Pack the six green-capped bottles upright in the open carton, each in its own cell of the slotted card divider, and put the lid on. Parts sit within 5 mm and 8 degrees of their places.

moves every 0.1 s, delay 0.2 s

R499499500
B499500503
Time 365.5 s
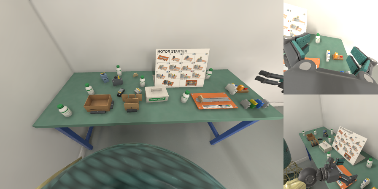C548 R672580355510528595599503488112e679581182

B495500512
B491500525
R498499501 B487500537
B483499547
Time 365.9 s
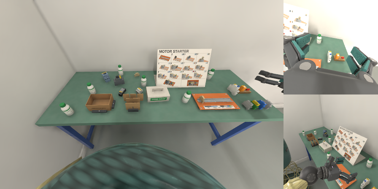C548 R671580355510528595599503488112e679581180

R498499501 B479499557
R497499501 B476499564
B474498570
B473498575
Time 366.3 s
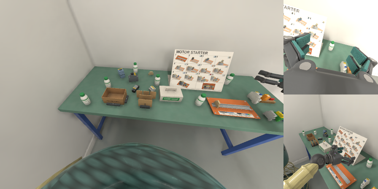C548 R671580355510528595599503488112e680581182

B472498575
B472498574
B473498573
B475498568
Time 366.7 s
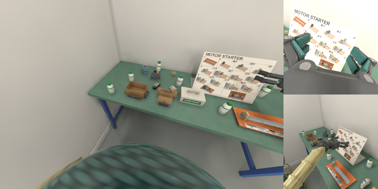C548 R671580355510528595599503488112e679580178

B477498562
B480499553
R500499499 B483499543
B487499534
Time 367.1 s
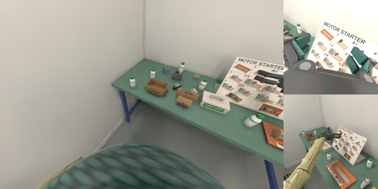C548 R671580355510528595599503488112e679580180

B492499523
R500500500 B496500511
R501500498
hold
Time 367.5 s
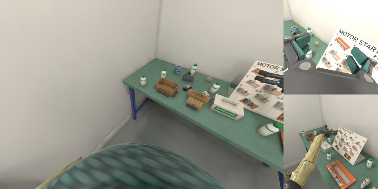C548 R671579355511528595599503488112e680581181

hold
hold
hold
hold
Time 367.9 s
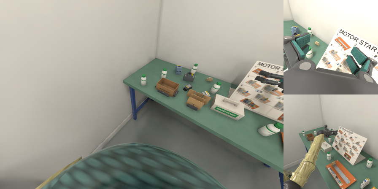C548 R672580355510528595599503488112e679581181

R500503491500500500468
R500507481499501500500
R501509473495503502500
R502511470490506504500
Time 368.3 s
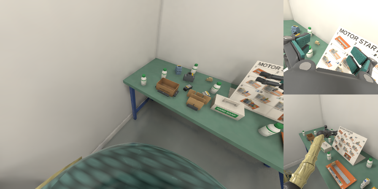C548 R672581352511529595599503488108e679583180

R500512472487508505500
R500510475485509506500
R501509477484509506500
R501509477484510506500
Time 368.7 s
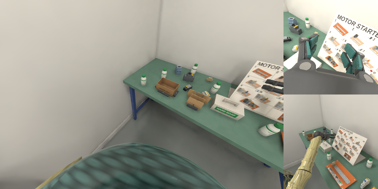C548 R672586339517543589597507478080e676593174

R501509476484510506500
R501510476484509506500
R501509476484509506500
R501509476484510505500
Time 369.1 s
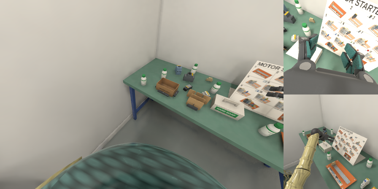C548 R673589330523562575593508464080e676592174

R501509476484510505500
R501509476484510506500
R501510476484510506500
R501512476484509506500
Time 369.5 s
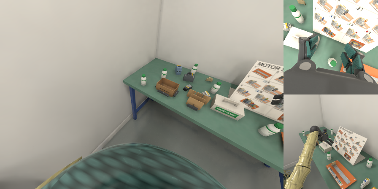C548 R674594319527579556586506450080e677589175

R501515477488507504500
R500517479493504502500
R500515486
R500511496
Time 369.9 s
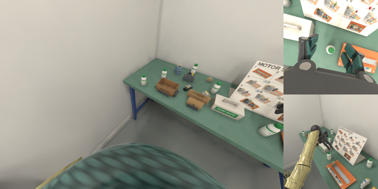C548 R675600307526591534579501438080e678587176

R499506501499501500500
hold
R499499500
hold
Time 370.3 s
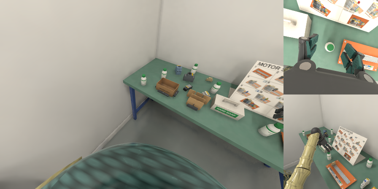C548 R675605305526591532578500437080e677590174

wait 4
R499499500
hold
hold
R499499500
hold
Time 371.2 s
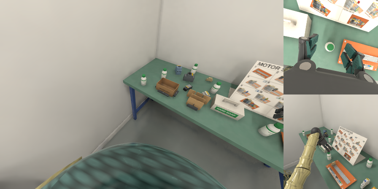C548 R675605305526591532578500437080e677590174

R500500501500500500466
R502507501
R504515502
R505521502
R505523501
R502518500
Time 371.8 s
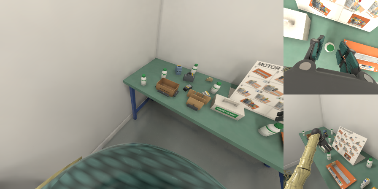C548 R676608306525591532578500437046e677591174

R500510500
R499504500
hold
hold
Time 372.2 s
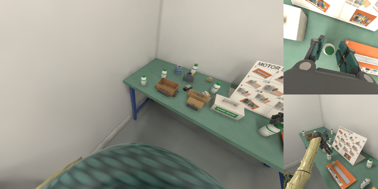C548 R677616306526591532578500437046e676593172

R500499500500500500476
hold
hold
hold
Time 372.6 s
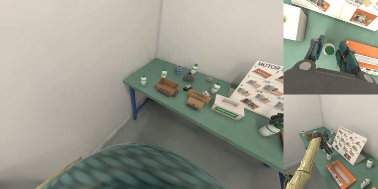C548 R677616306526591532578500437046e676593172

R499498501
R499490501
R499479500500500500494
R499465500500499500500
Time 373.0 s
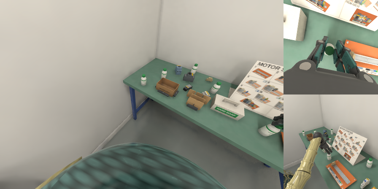C548 R677616306525591532578500437027e676593172

R499454500
R498449501500498500500
R495448504500496499500
R488452510500495499500
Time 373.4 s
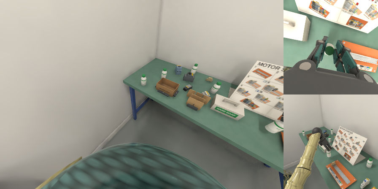C548 R677602306525591532578501438027e677589175

R478458517499495500500
R469470524500495500500
R462482529500494500500
R458492532500494500500
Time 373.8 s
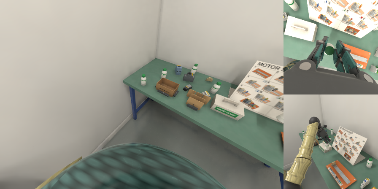C548 R672581310523592533582500443027e679576183

R458497533500495500500
R458500532501494500500
R458500532501494500500
R457500532500494501500
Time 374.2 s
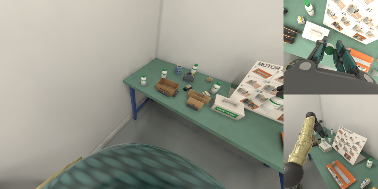C548 R655576323521592534587499450027e681558195

R457500533500494501500
R458501533501495500500e494472538
R458501532501495500500
R458500532500494500500
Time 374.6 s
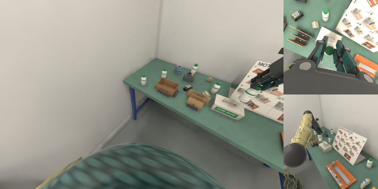C548 R636576338517592536591500458027e679542210

R458499532500494501500
R457500533501494501500
R458500533501494500500
R458500532501494500500
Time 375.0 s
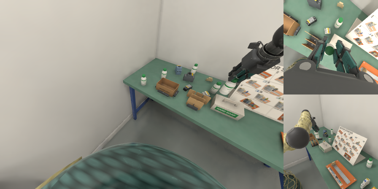C548 R620576350515592537593499464027e673530229

R458499532501495500500e482484543
R458500532500495500500
R459500533500494501500
R458500533501494501500
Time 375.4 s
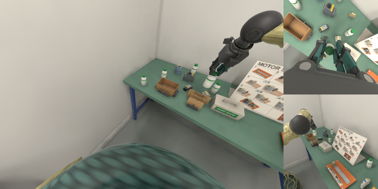C548 R599576366512591539596499473027e665520248

R458500533501494500500
R458500533501495500500
R459501533501495500500
R460505531501496500500
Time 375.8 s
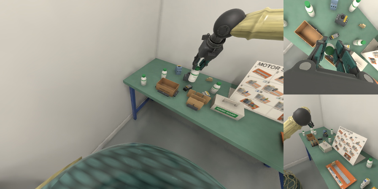C548 R581577380508592539598499482027e654514267

R463509529501497501500e475502537
R474516521
R487521512
R496518504
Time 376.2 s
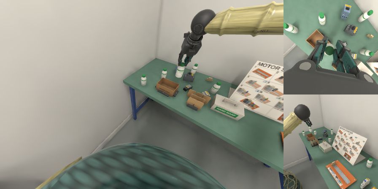C548 R563579393505592540599500487027e642511284

R499512500
R500505500
hold
hold
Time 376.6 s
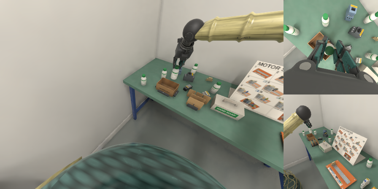C548 R559586396505591540599500488027e640513289

hold
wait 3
R493500506
R485500512
R476503519
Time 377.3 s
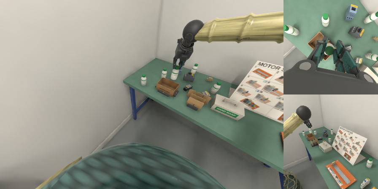C548 R559586397505591540599500488027e640514289

R472506523
R476514520
R484521513
R493520505
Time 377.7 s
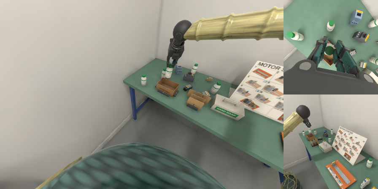C548 R549589405505592540599500487027e631513298

R498515501
R500513499
R500514499
R500516500
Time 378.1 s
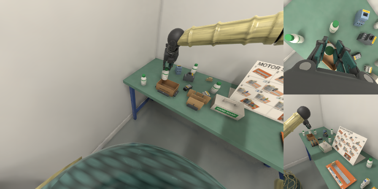C548 R546597408505591540599500488027e627516303

R500517500
R500519501e501510506
R500519501e501511507
R499520501
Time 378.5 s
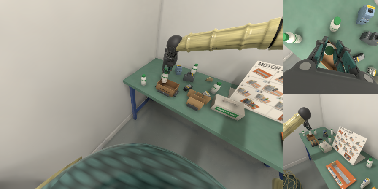C548 R546604408505591540599500488027e628519305

R499519501
R499515501
R500510501
R500505500
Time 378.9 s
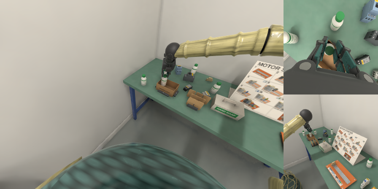C548 R546612409505591540599500488027e628523308

hold
hold
R500500500499500500510
R500500500500500500508
